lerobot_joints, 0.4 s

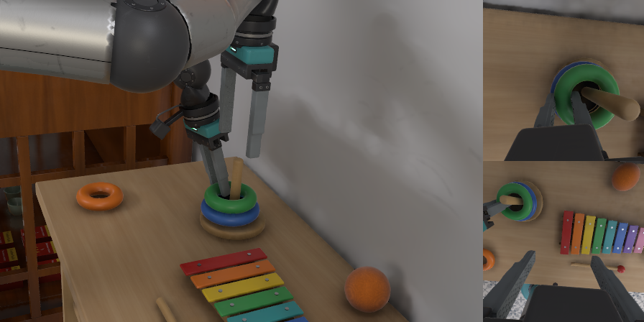R joints 82 24 -74 72 -101 100 -134, 499 -99 237, 0 0 -100, 0 -100 0, 80. L joints 55 13 -56 56 45 -72 43, 564 74 55, 27 -10 -96, 14 -98 14, 21. Torso joints 192. Camera 131 -787 569, 43 79 -43, 89 -44 9
{"right_j1.pos": 82.4, "right_j2.pos": 23.9, "right_j3.pos": -74.4, "right_j4.pos": 72.1, "right_j5.pos": -100.6, "right_j6.pos": 99.7, "right_j7.pos": -133.6, "right_grip.pos": 100, "left_j1.pos": 54.7, "left_j2.pos": 13.5, "left_j3.pos": -56.3, "left_j4.pos": 56.3, "left_j5.pos": 44.9, "left_j6.pos": -71.9, "left_j7.pos": 42.6, "left_grip.pos": 27, "t1.pos": 192.2}

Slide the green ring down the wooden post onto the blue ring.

{"right_j1.pos": 82.4, "right_j2.pos": 23.9, "right_j3.pos": -74.4, "right_j4.pos": 72.1, "right_j5.pos": -100.6, "right_j6.pos": 99.7, "right_j7.pos": -133.7, "right_grip.pos": 100, "left_j1.pos": 54.6, "left_j2.pos": 13.4, "left_j3.pos": -56.3, "left_j4.pos": 56.2, "left_j5.pos": 44.8, "left_j6.pos": -71.7, "left_j7.pos": 42.6, "left_grip.pos": 39, "t1.pos": 192.1}
